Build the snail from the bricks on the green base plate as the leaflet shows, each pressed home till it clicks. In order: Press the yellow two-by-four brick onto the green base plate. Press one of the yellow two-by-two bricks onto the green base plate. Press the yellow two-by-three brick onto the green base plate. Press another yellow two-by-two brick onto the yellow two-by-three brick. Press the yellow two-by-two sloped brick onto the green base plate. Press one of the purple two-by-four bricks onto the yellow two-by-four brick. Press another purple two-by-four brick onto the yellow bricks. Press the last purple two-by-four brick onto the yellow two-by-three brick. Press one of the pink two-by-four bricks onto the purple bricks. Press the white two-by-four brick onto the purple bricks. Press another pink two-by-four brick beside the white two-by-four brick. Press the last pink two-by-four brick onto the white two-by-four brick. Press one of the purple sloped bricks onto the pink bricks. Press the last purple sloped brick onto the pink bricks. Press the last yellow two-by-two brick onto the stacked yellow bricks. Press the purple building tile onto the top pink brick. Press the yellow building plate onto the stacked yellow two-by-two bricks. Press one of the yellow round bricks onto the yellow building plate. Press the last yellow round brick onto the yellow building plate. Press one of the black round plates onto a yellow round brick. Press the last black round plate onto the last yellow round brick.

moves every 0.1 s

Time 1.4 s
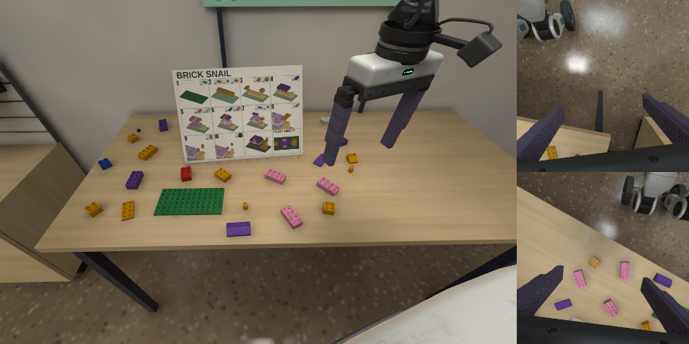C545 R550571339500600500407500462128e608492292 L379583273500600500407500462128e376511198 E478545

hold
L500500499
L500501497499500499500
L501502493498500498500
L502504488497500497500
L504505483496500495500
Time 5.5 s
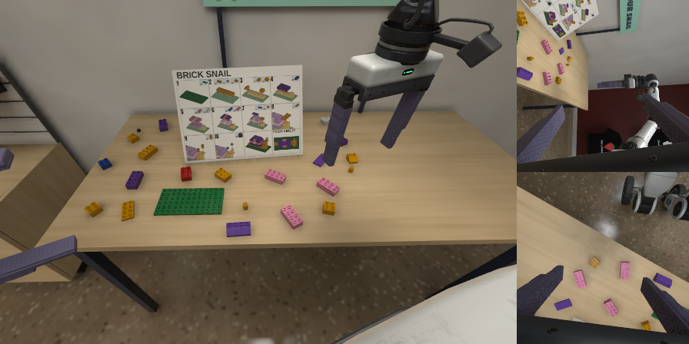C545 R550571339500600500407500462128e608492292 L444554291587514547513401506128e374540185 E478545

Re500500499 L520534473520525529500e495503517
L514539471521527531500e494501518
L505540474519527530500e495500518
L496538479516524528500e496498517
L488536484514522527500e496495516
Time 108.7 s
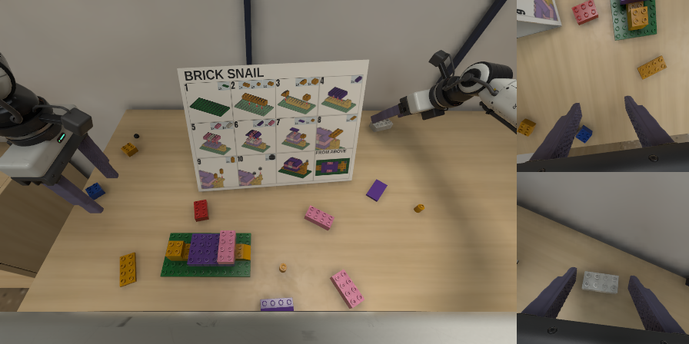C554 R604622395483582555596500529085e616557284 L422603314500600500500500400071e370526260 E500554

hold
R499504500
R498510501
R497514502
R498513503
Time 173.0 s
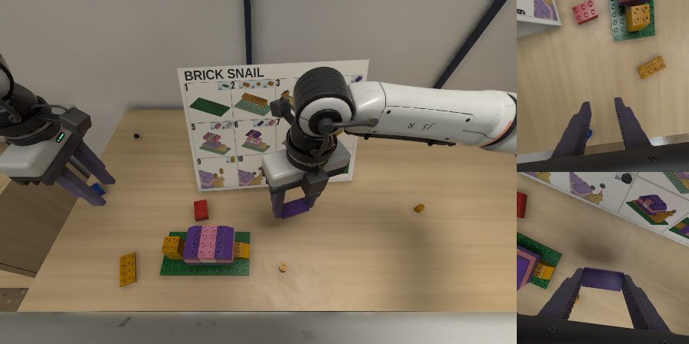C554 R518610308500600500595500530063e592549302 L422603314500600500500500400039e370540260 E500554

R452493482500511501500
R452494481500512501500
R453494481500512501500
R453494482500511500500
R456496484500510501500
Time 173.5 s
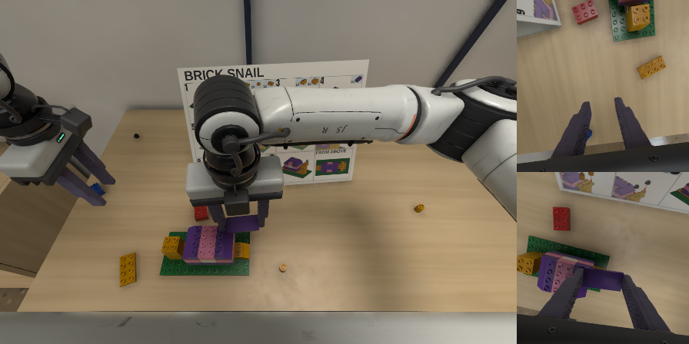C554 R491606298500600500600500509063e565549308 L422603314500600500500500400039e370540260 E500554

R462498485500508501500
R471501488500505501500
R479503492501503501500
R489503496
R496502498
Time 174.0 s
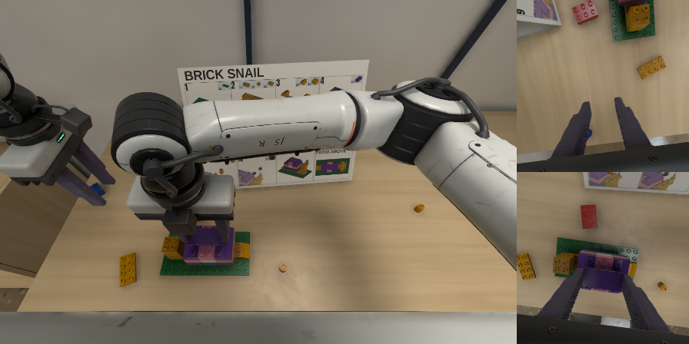C554 R477607292500600501600500500063e550549307 L422603314500600500500500400039e370540260 E500554

hold
hold
hold
R500505501499500499500
R500510501
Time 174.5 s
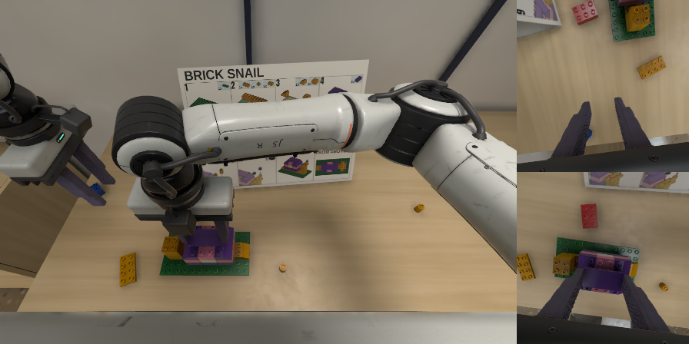C554 R477608292500600500600500500063e550549307 L422603314500600500500500400039e370540260 E500554

R500509500
R500504500
R500502499
hold
R501501500
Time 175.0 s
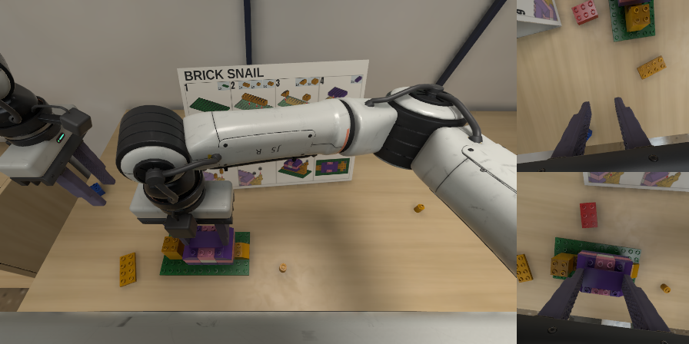C554 R477610292500600500600500500063e550551307 L422603314500600500500500400039e370540260 E500554

R501501501
R500501501
R499501501
R499501500
R499502499
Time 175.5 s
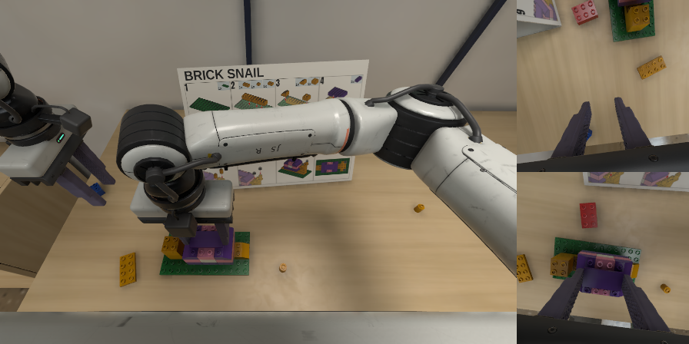C554 R477610292500600500600500500063e550551307 L422603314500600500500500400039e370540260 E500554

R500505500
R500510500
R500514500
R500516500
R500515500
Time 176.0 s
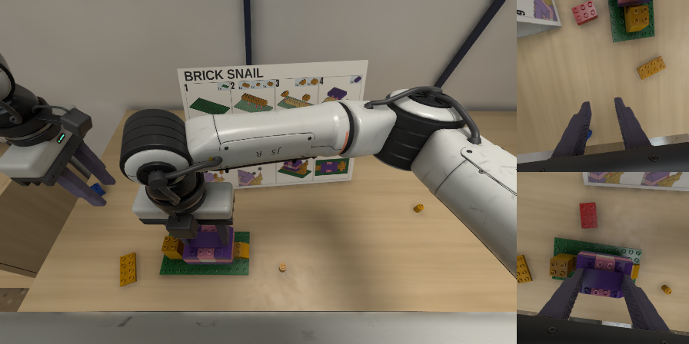C554 R477611293500600500600500500063e550551307 L422603314500600500500500400039e369540260 E500554

hold
L499501501
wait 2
R500508500
R500503500499499500510
R500501500499499500509
hold
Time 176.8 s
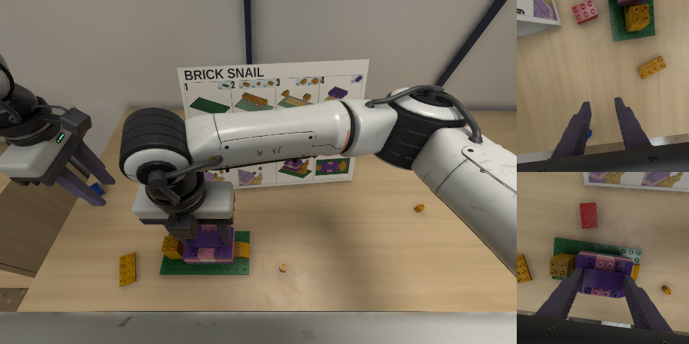C554 R477611292500600500600500500073e550551307 L422603314500600500500500400039e370540260 E500554

hold
R500498500 L500500499500501500514
R501489500 L501497496500504499500
R505480501 L503496493500507499500
R522481505501499500500 L505499489500511499500
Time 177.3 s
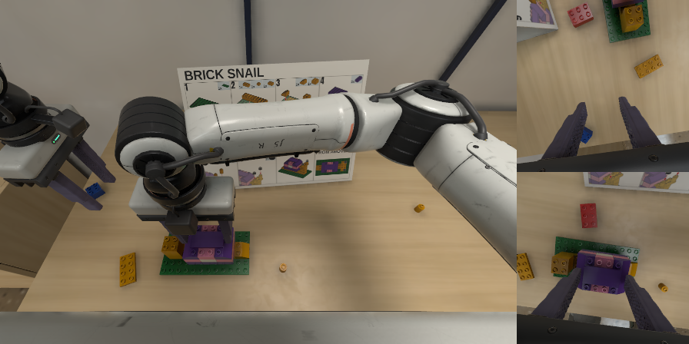C554 R478607293500600500600500500071e551549308 L422602312501600500495500400053e369540259 E500554

R541489508502498500466 L505503485500515499500
R551497511503498500500 L505507484500517498500
R553503511503497500500 L505509484499517498500
R553507511503497499500 L504509485499517499500
R554508511503497499500 L505510485499517499500
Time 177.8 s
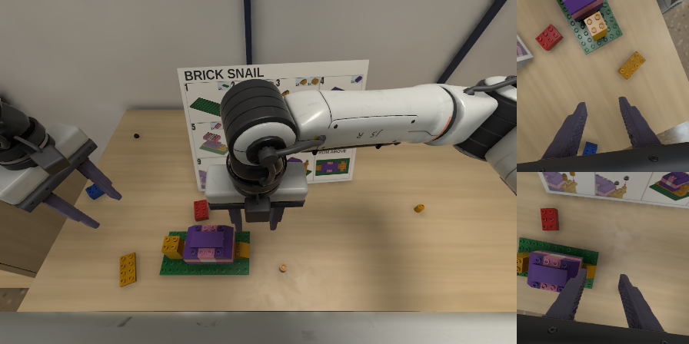C554 R504605298499600505600501505042e578548307 L425605304503600499464500407053e367540254 E500554

R554508511503497499500 L505510485499517498500
R553508511503497499500 L504510485499517498500
R553508510503497499500 L504510485499517498500
R553508511503497500500 L504510485499517499500
R553507511503497500500 L505511485499517499500
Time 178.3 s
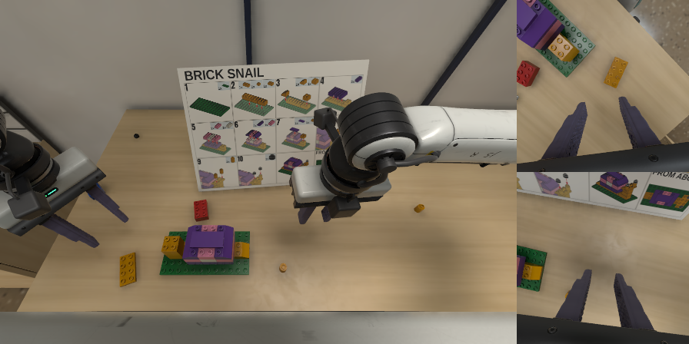C554 R533609304498599511599500511037e609548293 L427611295505600496436500423053e366540250 E500554

R553507511503497500500 L505511486498517499500
R553507511503496500500 L504511485498517499500
R553507511503497500500 L504511485499517499500
R553508511503497500500 L503512486499516499500
R553508511504497500500 L503512486498516499500e500499501
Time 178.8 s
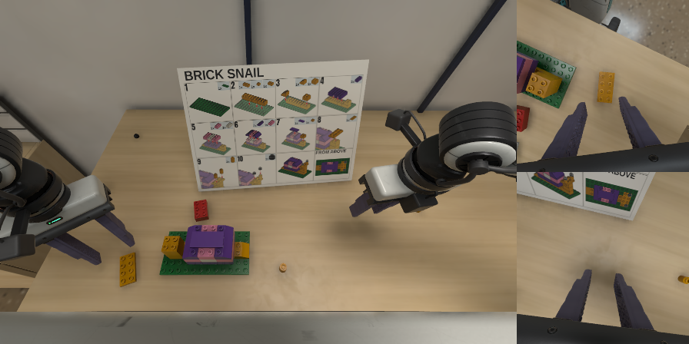C554 R562613310497599517598501517037e632544265 L430617288505600492415500448053e366542248 E500554

R553507511504497500500 L503511488498515499500
R553507511503497500500 L503509491499512500500
R552508511503497500500 L502509493499508500500
R551508511504497500500 L501508495499505500500
R546509509503497500500 L500505497500503500500
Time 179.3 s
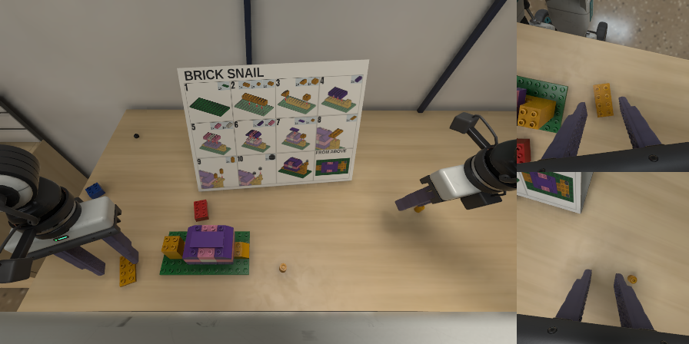C554 R591618316495597523597500523037e639538242 L431622283504599488406500466053e366542249 E500554

R538509508502498500500
R525509506501499500500
R515508504
R507505502
hold
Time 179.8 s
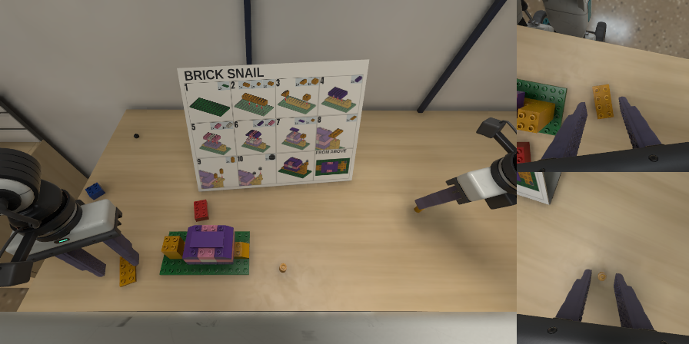C554 R604622319494597524597500525037e640537237 L431623282504599489406500467053e366542249 E500554

hold
hold
L500509499
L500517499500499500500
L500518499
L501515499
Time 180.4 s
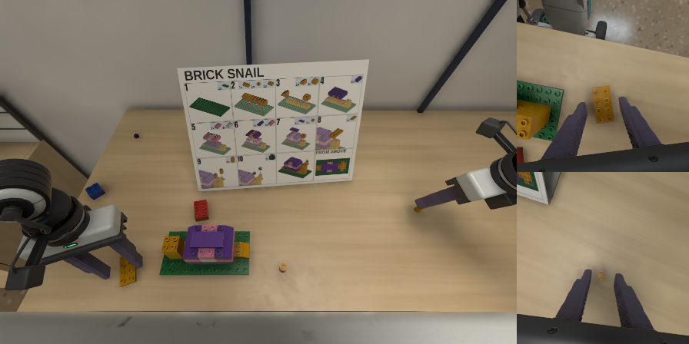C554 R604622319494597524597500525037e640537237 L431628282504599489406500466053e367544250 E500554

L500510499
R500501500 L500506500
L500503500
hold
hold
L500500500500500500460
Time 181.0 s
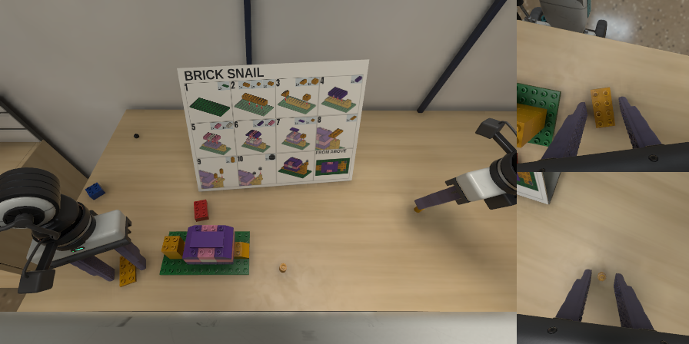C554 R604622319494597524597500525037e640537237 L431632282504599489406500466053e367545250 E500554

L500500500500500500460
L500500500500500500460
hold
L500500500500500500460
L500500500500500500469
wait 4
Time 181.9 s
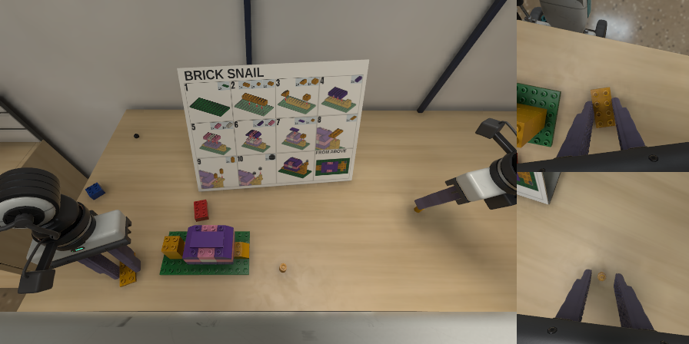C554 R604622319494597524597500525037e640537237 L431632282504599489406500466031e367545250 E500554

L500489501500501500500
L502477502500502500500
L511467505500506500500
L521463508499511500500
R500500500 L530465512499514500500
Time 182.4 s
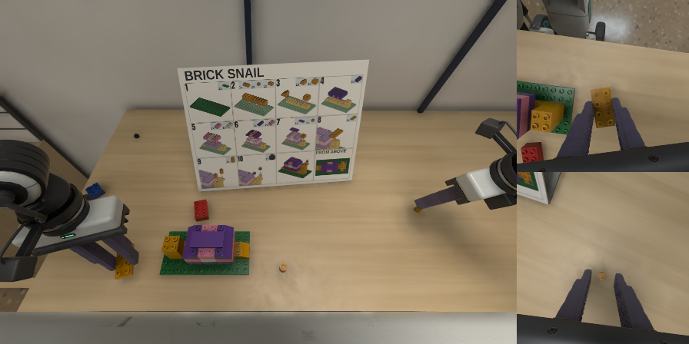C554 R604622319494597524597500525037e640537237 L436618284503599489403500475031e368544255 E500554

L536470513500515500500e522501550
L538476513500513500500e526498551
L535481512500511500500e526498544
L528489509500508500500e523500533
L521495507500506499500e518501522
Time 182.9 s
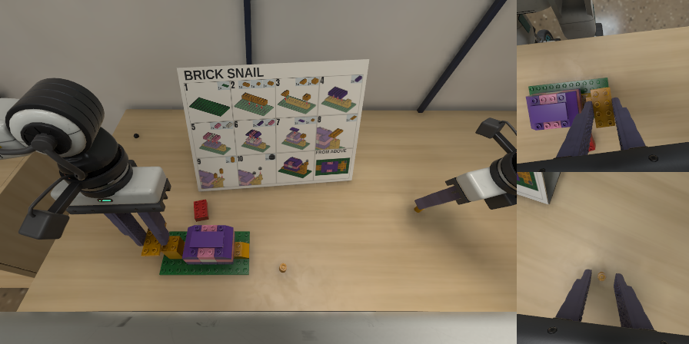C554 R604622319494597524597500525037e640537237 L452607290500599488400500496031e381543280 E500554

L512499504e511503511
L504501502
hold
hold
hold
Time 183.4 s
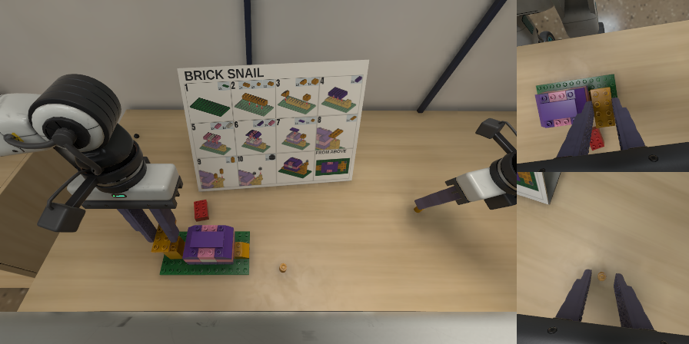C554 R604622319494597524597500525037e640537237 L457606292501599488400501500031e384545282 E500554

L500508499
L499515498
L499517499
L500516499
L500512500
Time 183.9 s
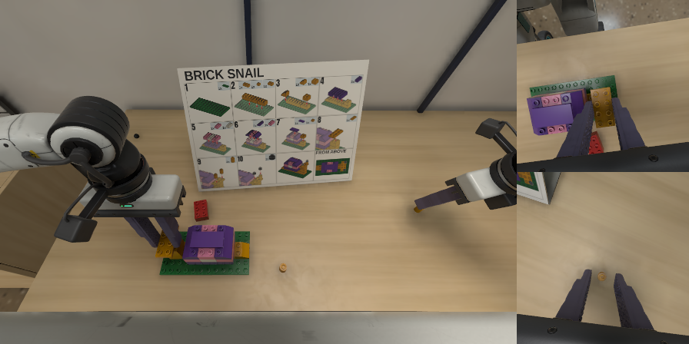C554 R604622319494597524597500525037e640537237 L457613291500599488400500500031e383548281 E500554

L501506500
L500502499
L500501499
hold
L501501501
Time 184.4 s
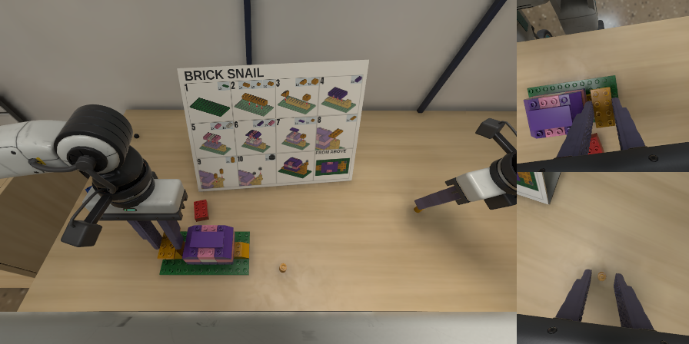C554 R604622319494597524597500525037e640537237 L457615291501599488400500500031e383549281 E500554

L500501501
L499501501
L499501500
L499501499
L500504499500500501500
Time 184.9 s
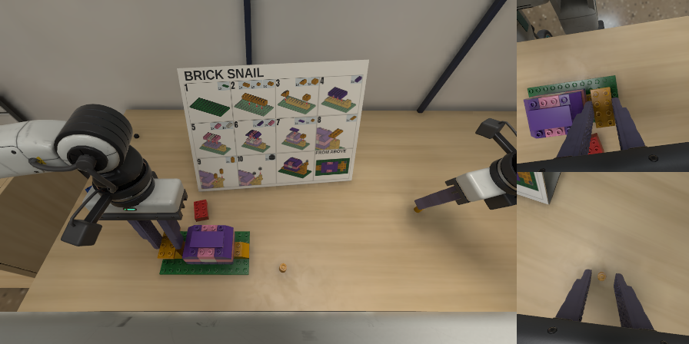C554 R604622319494597524597500525037e640537237 L457615291501599488400501500031e383549281 E500554

L500506500
L500508500
L500509500
hold
hold
L500505500
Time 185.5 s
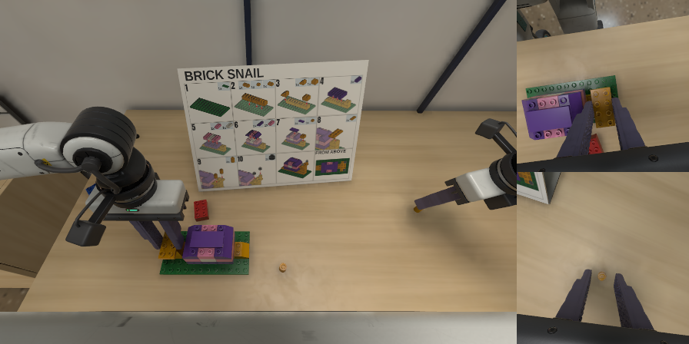C554 R604622319494597525597500525037e640537238 L457616291500599488400500500031e384549282 E500554

L500502500500500500510
L500501500500500500509
hold
hold
L500498500
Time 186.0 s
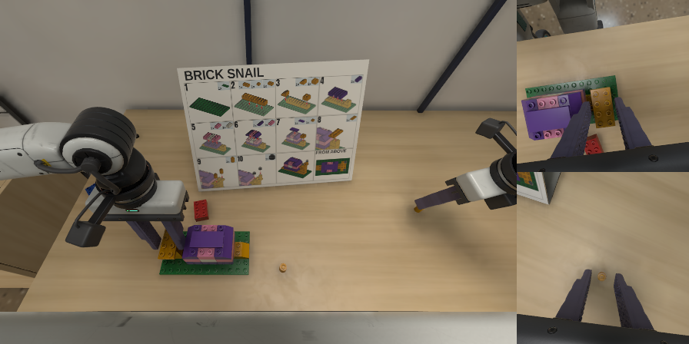C554 R604622319494597524597500525037e640537237 L457616291500599488400500500040e384549281 E500554

R500500500500503500500 L501488500
R500500500500507500500 L504479499500499500500
R499500500500511500500 L520479497501497500500
R499500499501514500500 L538484495502495500500
R500501499501515500500 L549490493502493500500e543498537
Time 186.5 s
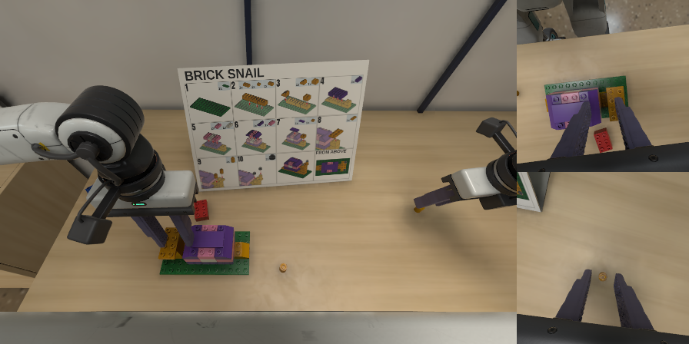C554 R604622319498597526600500510037e640537238 L466607290500599490400500496040e391547289 E500554

R501501499500516500500 L552495492502492500500
R499502499500514500500 L552498493503492500500
R499501500500511500500 L552500493503492500500
R500501500500508500500 L552502492503491500500
R500501500500506500500 L552506492503491500500
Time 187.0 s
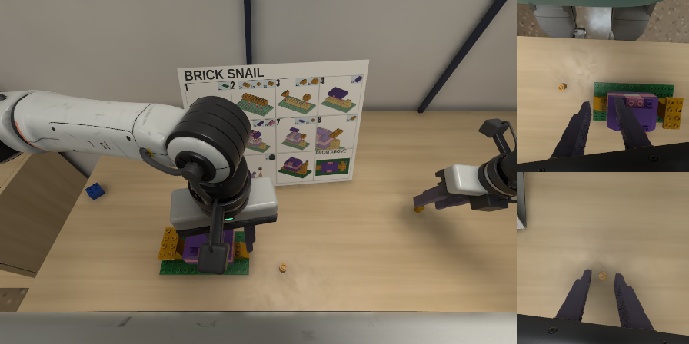C554 R604622318504597526599500487037e640538240 L491606286500600494402499482040e421547305 E500554

L549514493503492499500
L544522494503492499500
L532528495502493500500
L520531497502494500500
L509526500
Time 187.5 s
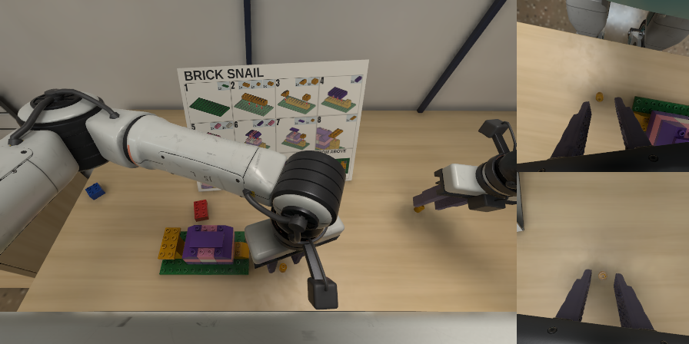C554 R603623318505597526599500483037e639538240 L514619283499600499406499466040e444553307 E500554

L502518500
L500509500500499499500
hold
hold
L500500500
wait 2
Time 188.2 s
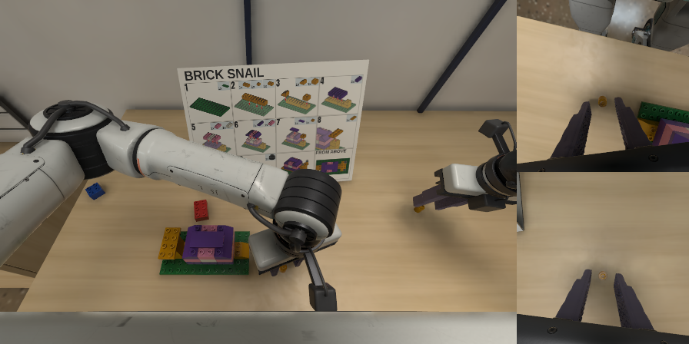C554 R603623318505597526599500484037e640538240 L515623283500600500406500465040e444556306 E500554

hold
hold
R500501500
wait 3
L500507500
L501513500
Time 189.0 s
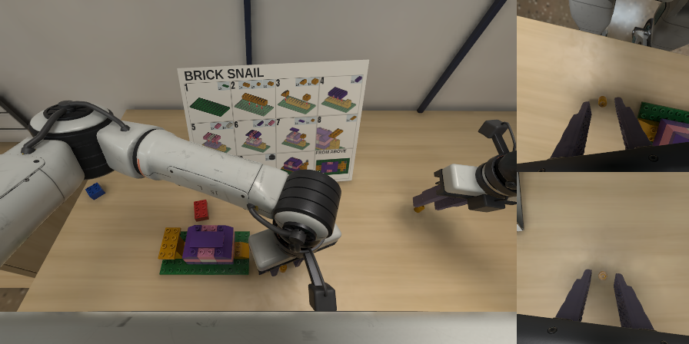C554 R604623318505597526599500484037e639538240 L515624283500600500406500465040e444556306 E500554

L500515500
L500513500
L500509500
L500505500
hold
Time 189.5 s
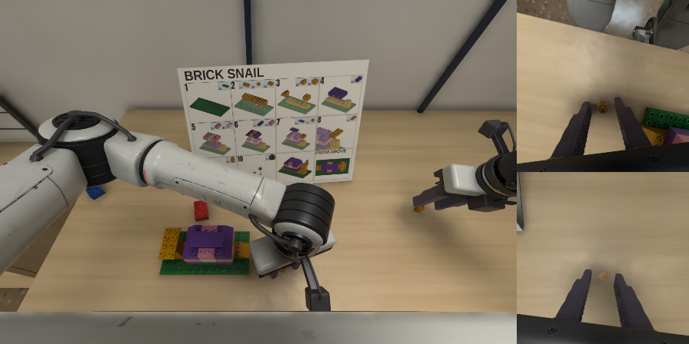C554 R603623318505597526599500484037e639538240 L515630283500600500406500465040e444559306 E500554

hold
L500500500500501500460
hold
hold
hold
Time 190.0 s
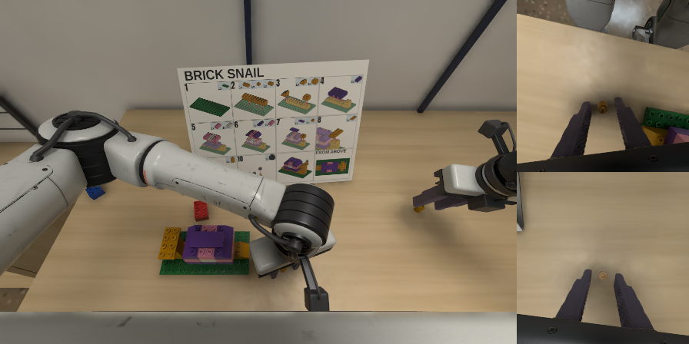C554 R603623318505597526599500484037e639538240 L515630283500600500406500466040e444559306 E500554

hold
hold
hold
hold
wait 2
L500488500
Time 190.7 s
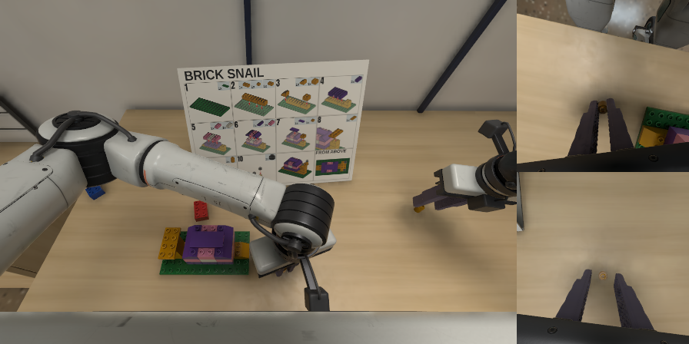C554 R603623318505597526599500484037e639538240 L515630283500600500406500465014e444559306 E500554

L498475501500499500500
L490464503500498500500
L480459505500497500500
L468461508500496500500
L459468510500496501500
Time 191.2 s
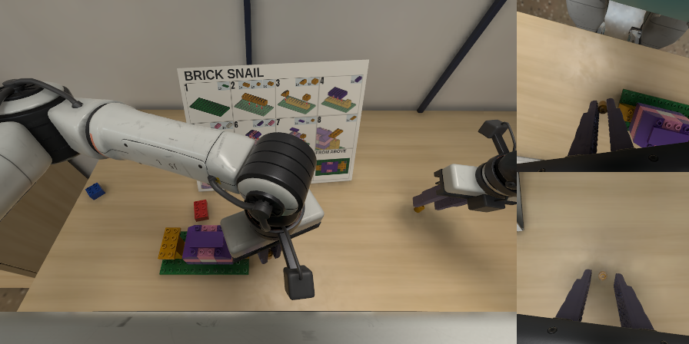C554 R603623318504597526599500484037e639538240 L504610286501600501408501461014e435550308 E500554

L453476511499497501500
L449482512499497501500
L447486513499496501500
L447487513500496501500
L447489513500496501500
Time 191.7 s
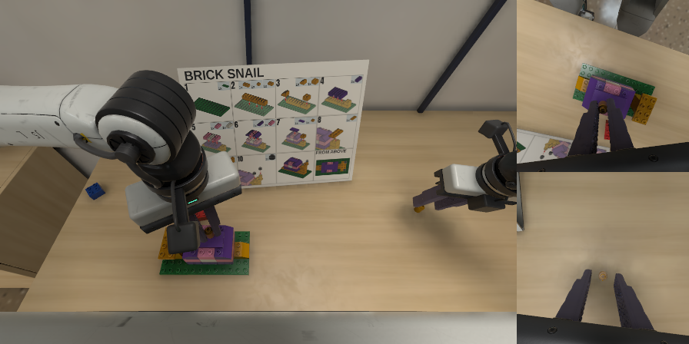C554 R604623318504597526599500484037e639538240 L477601292501600500411501455014e405543299 E500554

L448492512500496501500
L452499511500497501500
L459505510499497501500
L472512507
L484516504500499501500
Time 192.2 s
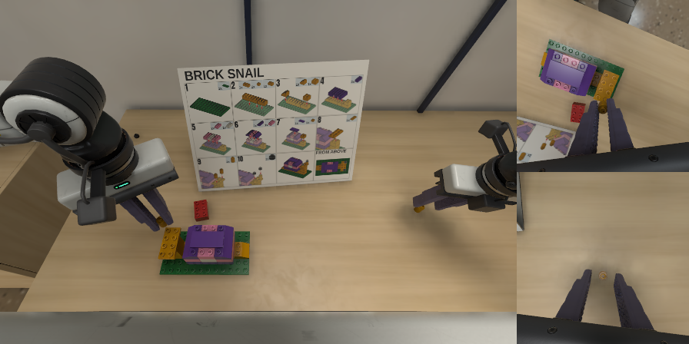C554 R604623318504597526599500484037e640538240 L456603297500600499413500450014e383543282 E500554

R501500500 L494512502
L498505501
L500502500
hold
hold
hold
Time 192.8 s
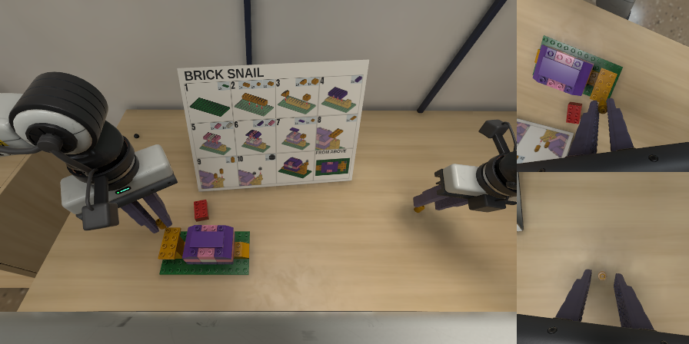C554 R604623318505597526599500484037e640538240 L455605297500600499413500450014e382544280 E500554

R500506501 L500505500
R500512502500500501500 L500511500
R500514502 L500514501
R501512501 L500513500
R500508501 L500509500
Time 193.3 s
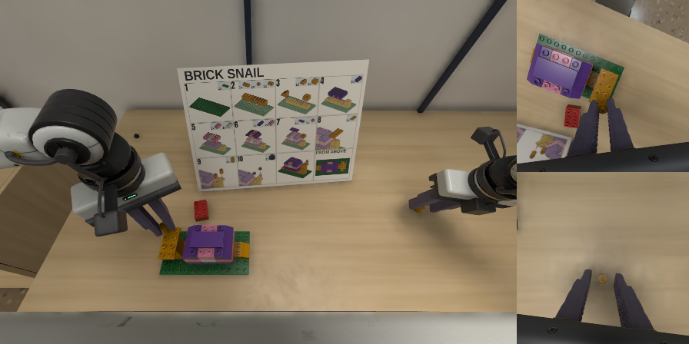C554 R604628319504597525599501484037e639540241 L455610297500600499413499450014e382546280 E500554

R500505501500500500462 L500505500
hold
L500501499
L501501500
hold
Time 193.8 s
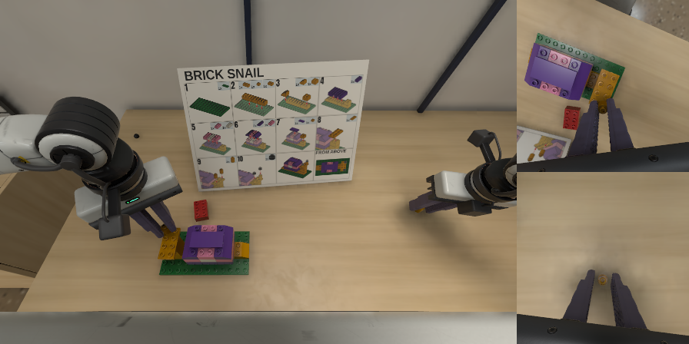C554 R604630319504597525599501484027e639540242 L455612297500600500413500450014e382547280 E500554

L500500501
L499500501
L499500500
L500501499
L500503499
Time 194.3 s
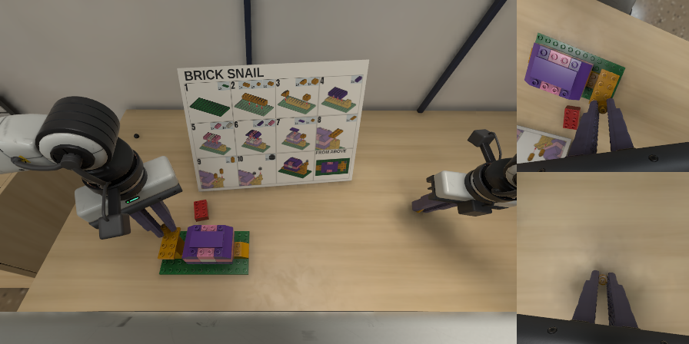C554 R604629319504597525599501484014e639540242 L455612298500600500413500450014e382547280 E500554

L501505500500500500500
hold
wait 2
L500501500500500500510
L500500500500500500509
hold
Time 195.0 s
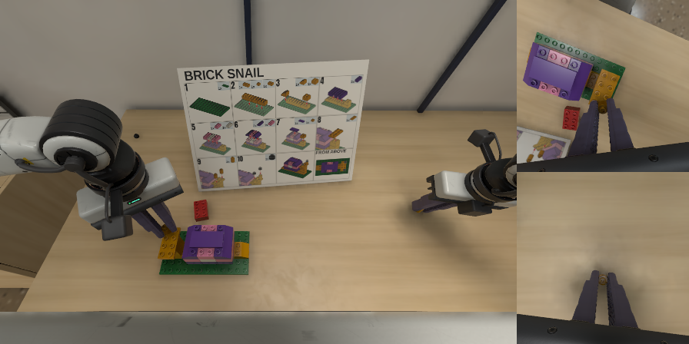C554 R604629319504597525599501484014e639540242 L455613298499600500413499450020e382548280 E500554

hold
R500498500 L500499500
R497490498 L500489501
R490482496500499500500 L498480503500499499500
R475479493500496500500 L493482511499493499500
